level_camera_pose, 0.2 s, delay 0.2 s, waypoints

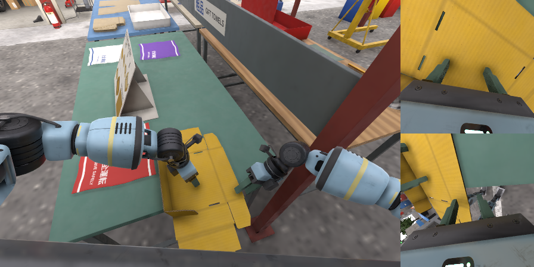R 147 583 265, -58 80 -15, 78 59 21, 44. L -38 579 323, 21 97 13, 54 0 -84, 80. Base. Camera 1395, 0 75 67, 100 0 0
R537646316442580485578559521044 L491645331521597513554500416080 B500500500

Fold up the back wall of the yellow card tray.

R533646316442580485578560521044 L490647331520597514554501416080
